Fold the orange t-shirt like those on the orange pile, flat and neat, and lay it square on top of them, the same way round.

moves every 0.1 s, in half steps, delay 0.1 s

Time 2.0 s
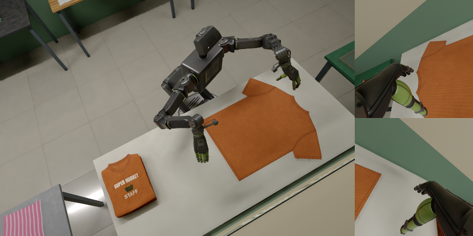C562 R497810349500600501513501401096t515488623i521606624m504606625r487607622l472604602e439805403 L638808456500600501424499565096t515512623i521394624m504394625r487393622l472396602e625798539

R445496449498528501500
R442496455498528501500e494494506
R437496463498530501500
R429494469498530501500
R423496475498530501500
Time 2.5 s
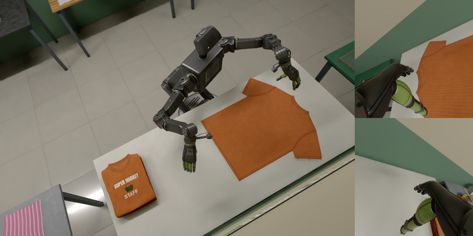C562 R483810337500600501489501401096t515488623i521606624m504606625r487607622l472604602e438804403 L639808456500600501424499565096t515512623i521394624m504394625r487393622l472396602e625798539

R419494480498530501500
R415494489498530501500
R412494496498528501500
R408492500498528501500
R405492507500528500500
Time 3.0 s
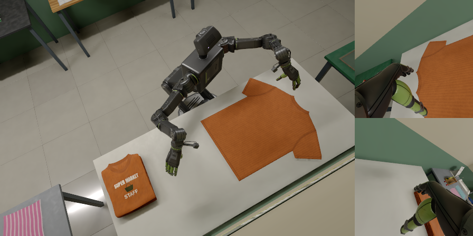C562 R457809333500600500460500409096t515488623i521606624m504606625r487607622l472604602e433807406 L638808456500600501424499565096t515512623i521394624m504394625r487393622l472396602e625798539

R405492511500528500500
R402492515498528501500
R404492518498526501500
R405492523500524500500
R407490524501524502500
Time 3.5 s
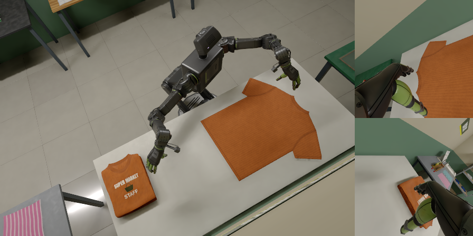C562 R434808336501600500440500420096t515488623i521606624m504606625r487607622l472604602e428809409 L638808456500600501424499565096t515512623i521394624m504394625r487393622l472396602e625798539

R408490525499524503500
R412490528499522503500
R414492531500522500500
R420492530500522500500
R423490531499520503500
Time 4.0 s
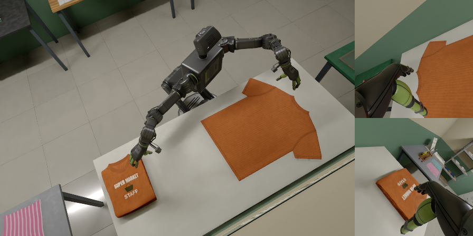C562 R409807342501600500424501435096t515488623i521606624m504606625r487607622l472604602e424812412 L638808456500600501424499565096t515512623i521394624m504394625r487393622l472396602e625798539

R434490526499516503500
R449492523500514500500
R458494520500512500500
R456494521501510502500
R450492525501512502500
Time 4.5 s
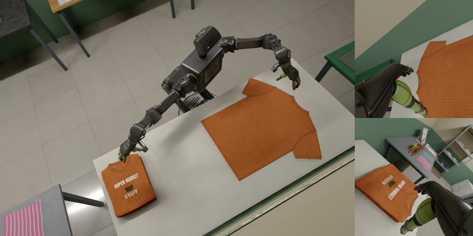C562 R394806348501600500416501446096t515488623i521606624m504606625r487607622l472604602e423812414 L638808456500600501424499565096t515512623i521394624m504394625r487393622l472396602e625798539

R456490521498512501500
R479494512
R496496505
hold
hold
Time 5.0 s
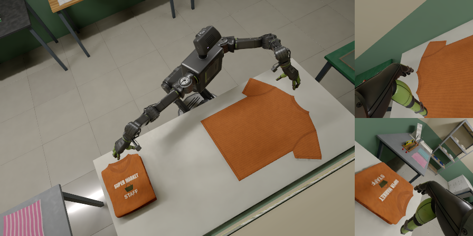C562 R387805351500600500413500451096t515488623i521606624m504606625r487607622l472604602e420809417 L638808456500600501424499565096t515512623i521394624m504394625r487393622l472396602e625798539

R503496501 L501496502
R501488502e498488501 L501488502e499488498
R501476502e498476501 L501476502e500476500
R501462502e498464501 L501466502e500464500
R501452502e503456498 L501456502e499458498
